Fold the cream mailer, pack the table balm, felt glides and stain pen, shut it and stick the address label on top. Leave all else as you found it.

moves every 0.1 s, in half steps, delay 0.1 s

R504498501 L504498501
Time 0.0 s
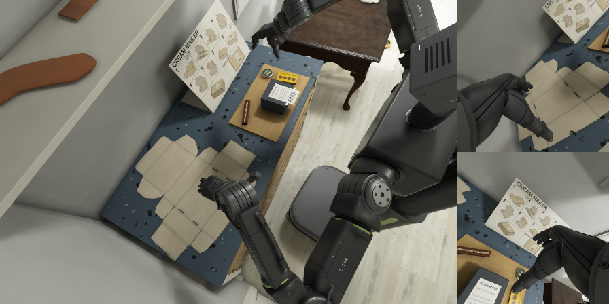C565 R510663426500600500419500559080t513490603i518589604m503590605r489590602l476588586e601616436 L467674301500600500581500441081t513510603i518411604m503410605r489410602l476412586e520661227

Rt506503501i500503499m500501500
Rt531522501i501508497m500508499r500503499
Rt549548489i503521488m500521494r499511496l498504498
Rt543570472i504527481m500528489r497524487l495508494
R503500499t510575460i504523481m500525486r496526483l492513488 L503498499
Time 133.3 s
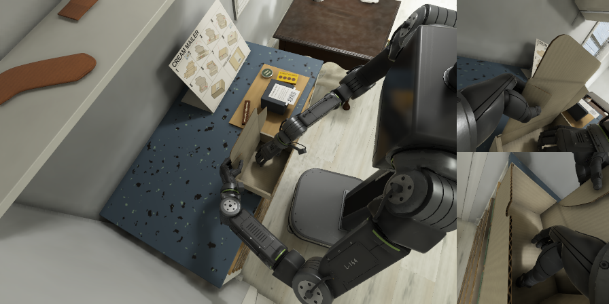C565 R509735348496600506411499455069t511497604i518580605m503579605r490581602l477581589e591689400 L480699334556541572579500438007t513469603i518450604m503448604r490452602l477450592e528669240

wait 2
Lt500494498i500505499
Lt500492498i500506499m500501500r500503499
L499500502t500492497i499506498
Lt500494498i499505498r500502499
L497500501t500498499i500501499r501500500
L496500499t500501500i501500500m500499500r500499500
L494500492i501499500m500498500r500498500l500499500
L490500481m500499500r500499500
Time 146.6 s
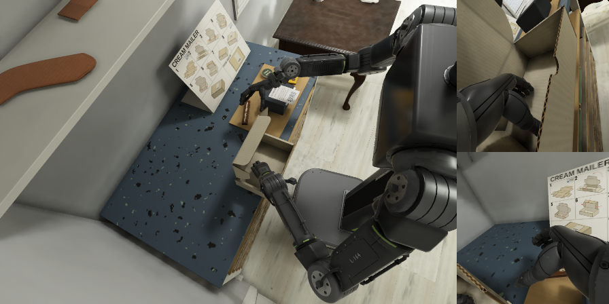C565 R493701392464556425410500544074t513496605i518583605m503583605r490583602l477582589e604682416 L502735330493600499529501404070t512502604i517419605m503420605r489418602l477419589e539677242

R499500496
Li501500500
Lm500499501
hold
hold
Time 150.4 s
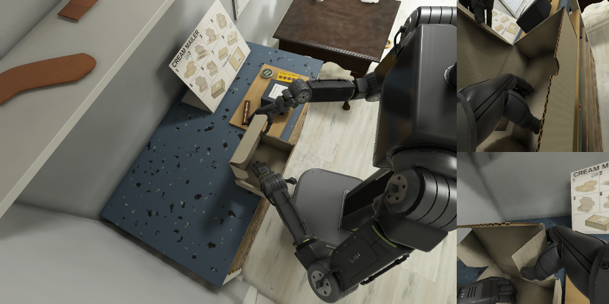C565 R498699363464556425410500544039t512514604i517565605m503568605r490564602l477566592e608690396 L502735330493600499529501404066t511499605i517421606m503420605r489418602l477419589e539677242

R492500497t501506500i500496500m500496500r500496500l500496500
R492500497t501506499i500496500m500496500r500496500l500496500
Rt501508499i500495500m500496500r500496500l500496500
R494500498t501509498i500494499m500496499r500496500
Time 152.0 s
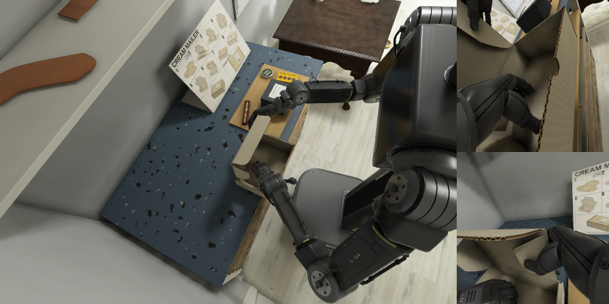C565 R497699363464556425410500544012t512528603i517552604m503553605r490556602l477551592e606690394 L502735330493600499529501404066t511499605i517421606m503420605r489418602l477419589e539677242

R499500504t500501500i500499500m500500499
R500500506t500499500i500501500m500501500
R505500515t500499500m500502500r500501500l500501500
R513500524t500501500m500500501r500501500
R527500544t500501500m500501500l500501500
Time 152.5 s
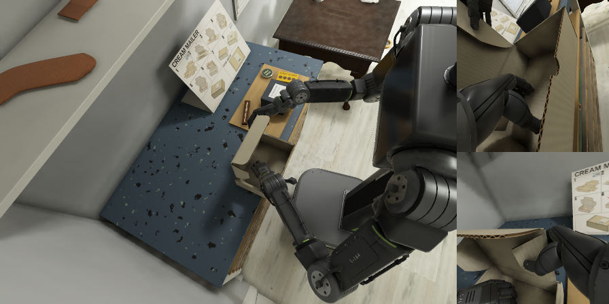C565 R497699364464556425410500544016t512525604i517554605m503554605r490556602l477552592e607690396 L502735330493600499529501404066t511499605i517421606m503420605r489418602l477419589e539677242

R538500565t500500499i500501500m500502500r500503500l500503500
R550502586502498501500t500492500i500508500m500509500r500508500l500511500
R560502600504498499500t500496500i500504500m500502500r500502500l500507500
R573502588512492496500t500492500i500507500m500506500r500505500l500510500e569450586
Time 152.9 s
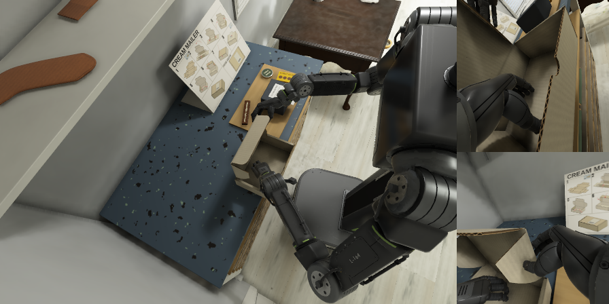C565 R503699374464556426410500543024t512522604i517558605m503559605r490561602l477559592e615686406 L502735330493600499529501404066t512499605i517421606m503420605r489418602l477419589e539677242

R586502569520486492500t500497500i500502500m500501500r500501500l500504500e573444580
R600504542530480487500t500492500i500507500m500508500r500508500l500508500
R604506525534476487500t500497500i500502500m500503500r500503500l500502500
R593506512533476486500t500492500i500507500m500507500r500507500l500506500
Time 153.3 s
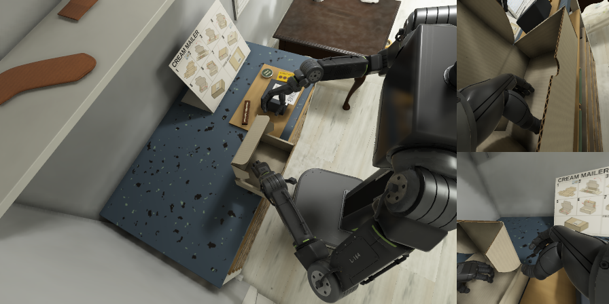C565 R514699384469563429408499539033t512517604i517563605m503562605r490564602l477565592e623680415 L502735331493600499529501404066t511499605i517422606m503420605r489418602l477419589e539677242

R575506506527480489500t500489500i500511500m500510500r500510500l500507500
R548504502m500510500r500509500
Ri500506500
Rl500503499
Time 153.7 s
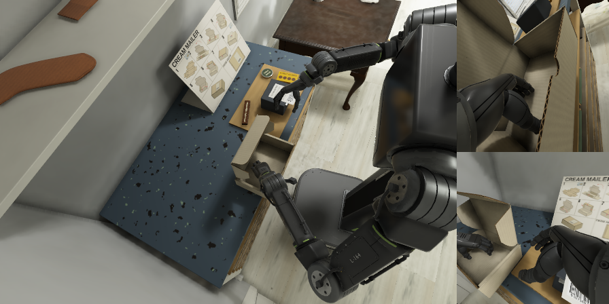C565 R528701386481576438404499528057t512505604i517575605m503574605r489575602l477574592e632671422 L502735331493600499529501404066t511499605i517421606m503420605r489418602l477419589e539677242

Rl500503499
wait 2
Rt500499500i500501500
Rt500496501i501504501m500502501r500494500l500499500
Rt500492501i502509501m501507501r500474491l502484502
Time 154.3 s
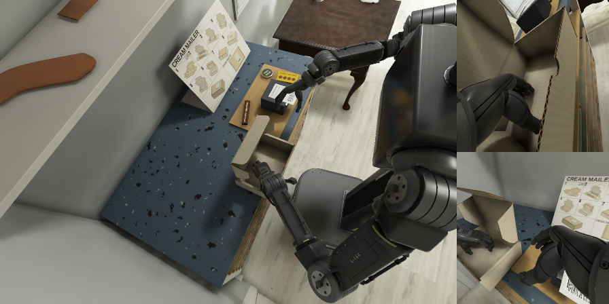C565 R529701386482576438404500528060t512503604i517576605m503576605r489576602l477577591e633671422 L502735331493600499529501404066t511499605i517421606m503420605r489418602l477419589e539677242

Rt501489499i502511499m502511500r502460472l505463492
Rt501490498i502509498m502511499r502466458l505457470
Rm501508499l503474460
Rl501492470
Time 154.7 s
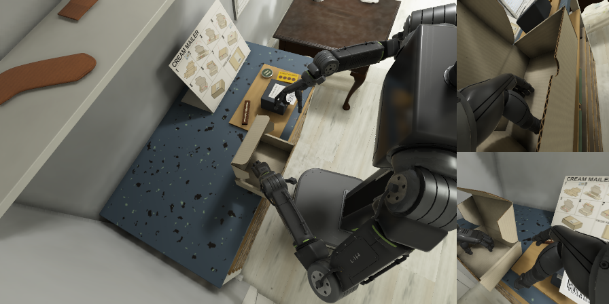C565 R529701386482576438404500528080t513493604i519586605m505586606r491537576l481540583e633671422 L502735331493600499529501404066t511499605i517421606m503420605r489418602l477419589e539677242

Rl500502488
Ri500502499r500500498l501500497
Rr500500498
R497500501t500504501i500498500m500496500l500500498 L502514494
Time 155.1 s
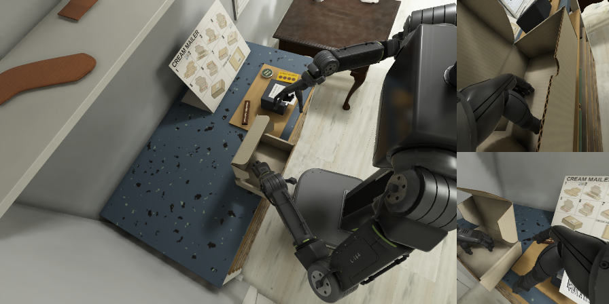C565 R529701386482576438404500528080t513489603i520587605m505590605r491533558l482533553e633671422 L502735331493600499529501404066t511499605i517421606m503420605r489418602l477419589e539677242

R495500515504496499500r500500498l500500498 L501500498500494500500i501498500m500499501l500499500
R491502537511494500500m500498500r500501498 L502486501502488501500t501503500i501497500m500498501r500499500
R486506569518488498500i500503499m500498500l500500499 L502482511504476499500t501505499i500496499m500497500r500498500l500498499
R479508599526484499500i500505498 L501484522508466501500m500498500r500499500l500499500
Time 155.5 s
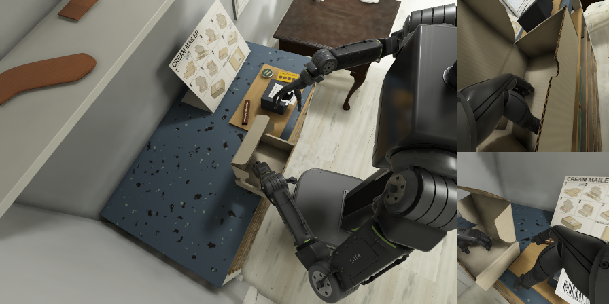C565 R528701389483578440403499526079t513493604i520582606m505586605r491533556l482532551e632670424 L502735330493600499532501405070t512501605i518419606m503419606r489418602l477418589e540677242

R478508620530482498500 L504490529510458501500i500499500
R474508631533480497500t500501500i500503499m500499500 L504496531511452504500t501500500i500501500m500501500r500501500l500501501
R475508635535480498500i500501499 L506500532511450504500
R473510635535480498500t500502500i500502499m500499500 L504502529512450502500t500499500r500501500l500499500
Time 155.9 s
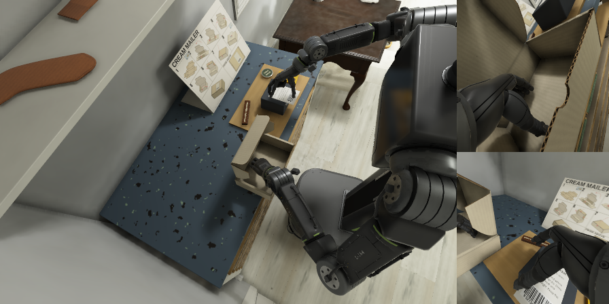C565 R524703408490587451401497516077t513494604i519583606m505585605r491534556l482533550e627661435 L502733335493600502552506415073t512504604i518418605m503418605r489418602l477417589e547682246

R473510635535480498500i501503499 L504502529512450502500m500501500l500501500
R474510633535480498500m500498501 L504502531512452502500t500499500i500501500m500501500r500501500
R474510633537478498500i501501499 L498502529509458503500
R474510633537478498500t500501501i500503499m500498500 L492502527508466503500
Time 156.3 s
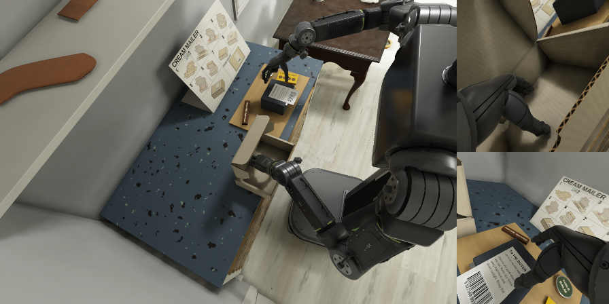C565 R520705432497595469400497502074t513495604i520582607m505583606r491534556l482533550e618654442 L502733341491599507574512434071t513503604i517420605m503419605r489419602l477419589e561689257

R474512631537480498500i500501499 L481502523506478502500
R474516627535480498500i500502498 L468500523
R479538607529484497500i500502499 L458500521
R482562585522488499500i500503498 L453498525
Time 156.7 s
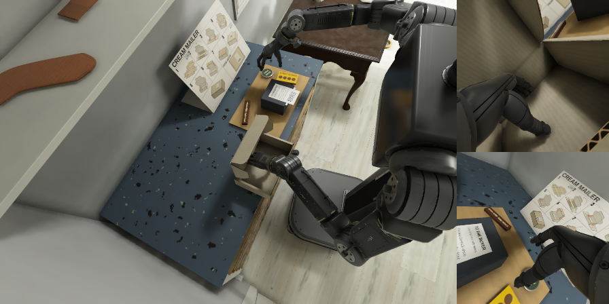C565 R516708452500599485400499491072t513496605i520579607m505582605r491534556l482533550e609655443 L498734345489599508580514441070t513502604i517420605m503420605r489419602l477419589e562691264

R490574558i500503498 L451498525
R494572534i500507498 L450498527
R498552516t500507501i500504499m500496500r500500499l500500499 L448498526
R501530504503500499500t500500499i501503498m500501500r501500500l501500500 L452496521e452494527
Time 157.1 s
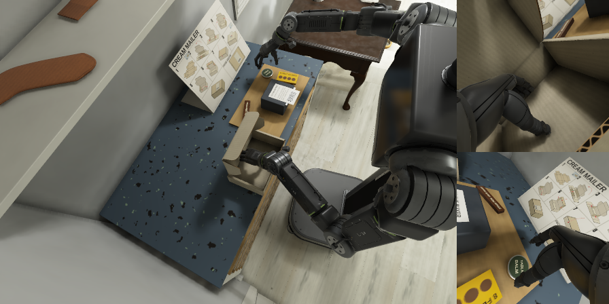C565 R514719461500600490401499488071t513497605i519582607m505581605r491534555l482533550e603660441 L490734349489599508580513441070t513502604i517420605m503420606r489419602l477419589e556691269

R501512498503500499500i501501499r501500500 L476474491498502499500e463492491
Ri500501499r500500501 L507450456496504494500t500499500r500501500l500500501e480488450
Ri500502498r499500500 L531424431498506495500
Rt500499500i500503498 L543406422502506494500t500498500i500501500m500501500r500502500l500501501
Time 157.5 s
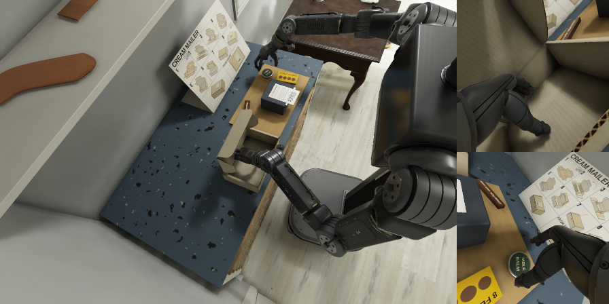C565 R514721461501600491401500488071t513497604i520579607m505583605r492534556l483533550e602661440 L488730347490599507579512440070t513502604i517420605m503419605r489419602l476418589e551690268

Ri500504498 L544394424506506496500r500501500
R503498499i501506498 L538390429510504497500t500498500i500502500m500502500r500502500l500499500
L523392425512502496500t500494501i500503501m500501500l500501501
L504400418513502492500t500498500i500503500m500502500r500502500l500502501
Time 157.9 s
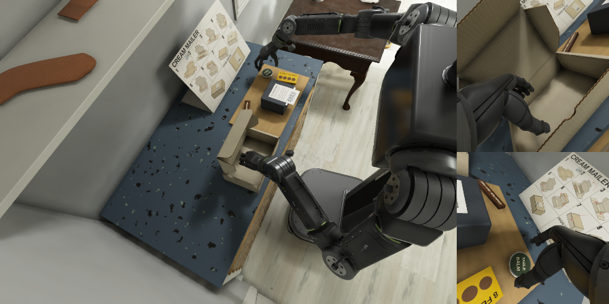C565 R514721461501600491401500488073t513496604i520581607m505583605r491534556l482533550e602661440 L494712335493599511578513439065t513499604i517422605m503421605r490421602l476419589e553686251

L483414407514500486500t500496500i500502500m500501500
L463426397514500479500t500492500i500504500m500502500r500502500l500503501
L446436389513500475500t499500500i501500500m500500499r500502500
L437440386514500473500t500494500i500504500m500503500r500503500l500502501
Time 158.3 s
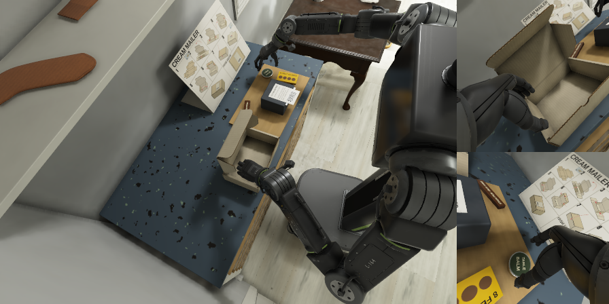C565 R514721461501600491401500488073t513496604i520581607m505583605r491534556l482533550e602661440 L490700320501598518579510440056t513493605i518425606m503423605r490423602l477423591e549678238

L433442385512498472500t500503500i500501500m500503500
L434442387512498472500t500501500m500502500r500502500l500501501
L444448401513498477500m500502500
L457458423511498483500
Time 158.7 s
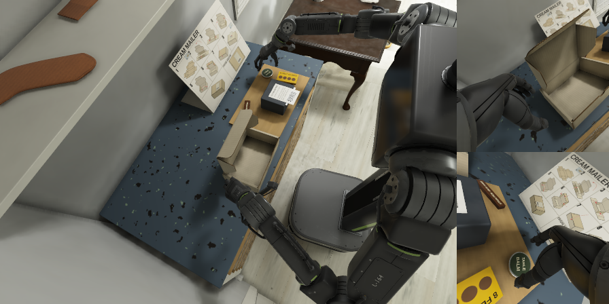C565 R514721461501600491401500488073t513496604i520581607m505583605r491534556l482533550e602661440 L481691303515596525580502441056t512494605i518426605m503425605r490426602l476424591e543666226

L473472450
L488486474502500494500
hold
L501498496501500498500
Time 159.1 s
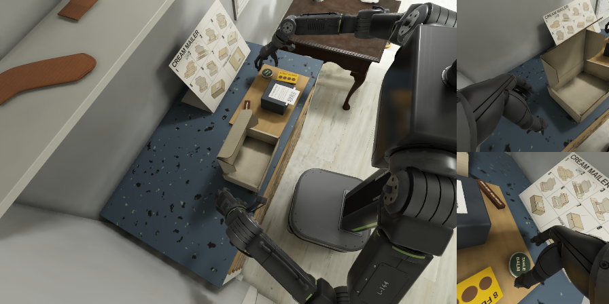C565 R514721461501600491401500488073t513496604i520581607m505583605r491534556l482533550e602661440 L477688297520594527581500441056t512494605i518426605m503426605r490426602l476424591e542663223

hold
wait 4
R503498499 L503500497
hold
hold
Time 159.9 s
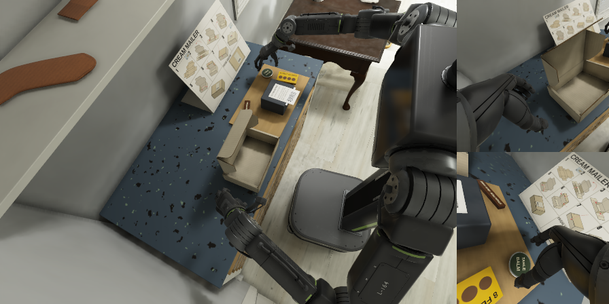C565 R514721461501600491401500488073t513496604i520581607m505583605r491534556l482533550e602661440 L477688297520594528581500441056t512494605i518426605m503426605r490426602l476424591e542663223

hold
hold
R504520501500494500500
R505542504500490500500
R503558503
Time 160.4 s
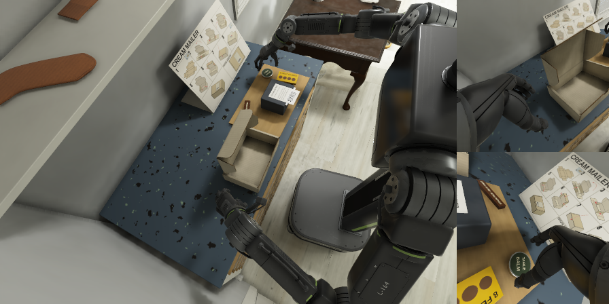C565 R514722461501600491401500487073t513496604i520581607m505583605r491534556l482533550e601661439 L477688297520594528581500441056t512494605i518426605m503426605r490426602l476424591e543663223

R503558503
R502548501
R503534499502498501500
R503520499
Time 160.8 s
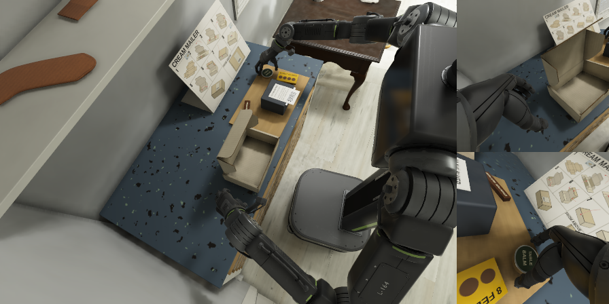C565 R515731461501600491401500484073t513496604i520581607m505583605r491534556l482533550e598665437 L477688297520594528581500441056t512494605i518426605m503426605r490426602l476424591e543663223

hold
hold
Rt500504500m500497500
Rt500506500i500502498m500495500
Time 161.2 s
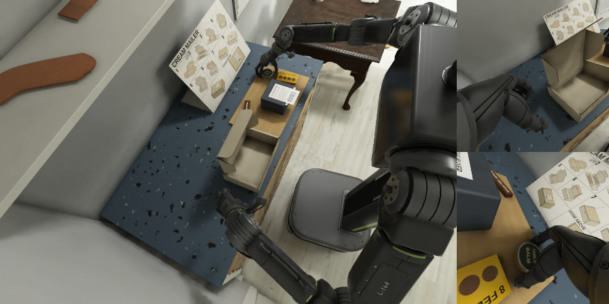C565 R515732461501600491401500483072t513497604i520581607m505582605r491534556l482533550e597665436 L477688297520594528581500441056t512494605i518426605m503426605r490426602l476424591e543663223

Rt500506500i500502498
Rt500506500i500502498m500495500
Rt500506500i500502498m500495500
Rt500506500i500503498m500494500 L503498499
Rt500505500i500508498
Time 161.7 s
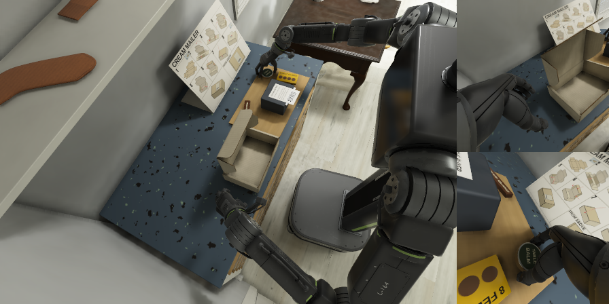C565 R514732461501600491401500483061t513506604i520579607m505579605r491534556l482533550e597665436 L477688297520594528581500441056t512494605i518426605m503426605r490426602l476424591e543663223

Rt499505500m500495500
Rt499505500m500495500
Rt500505500m500495500
Rt500499500m500498500
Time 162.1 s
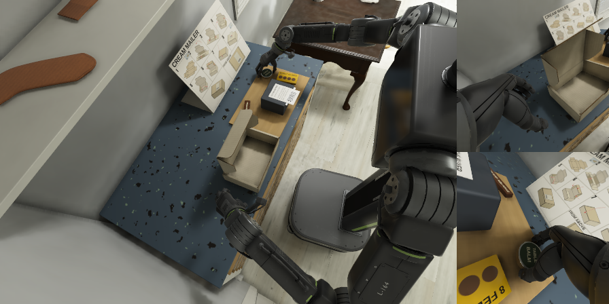C565 R515732461501600491401500483058t513511604i520587605m505576605r491534556l482533550e597665436 L477688297520594528581500441056t512494605i518426605m503426605r490426602l476424591e543663223

Rt501507499i500496501m500496500r500500499l500500499
Rt501516498i500491502m500491499r500500498l500500498
Rt501523496i499489503m500488499r500500497
Rt501519497m500487499l501500498
Rt501519496i500493501m500484498r500500498l501500498
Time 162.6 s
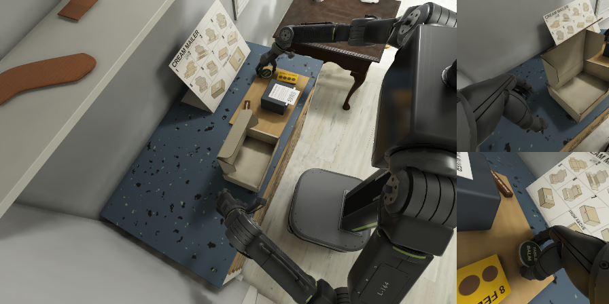C565 R515732461501600491401500483051t513515604i520579607m505576605r491533554l482533549e597665436 L477688297520594528581500441056t512494605i518426605m503426605r490426602l476424591e543663223

Rt500519496m500483498r500500498
Rt500520495r500500498l500500498
Rr500500498l500500498
hold
Rr500500498l500501498
hold
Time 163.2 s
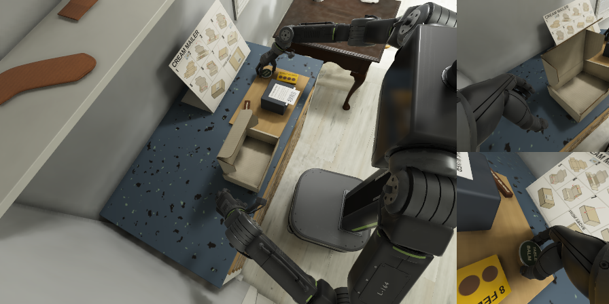C565 R515732461501600491401500483049t513515604i520578607m505576605r492533549l482534544e597665436 L477688297520594528581500441056t512494605i518426605m503426605r490426602l476424591e543663223

R502498501
R502486501r500501499l500501499
R502470501
R501442498
R501422498
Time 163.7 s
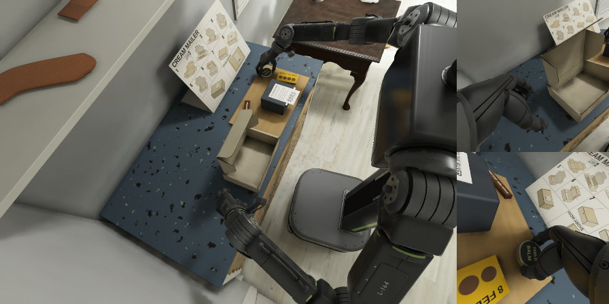C565 R514729461501600492401500483049t513515604i520578607m505576605r492534548l482534543e599664437 L477688297520594528581500441056t512494605i518426605m503426605r490426602l476424591e543663223

R503420499r500501499l500501499
R503434499
R503458499
hold
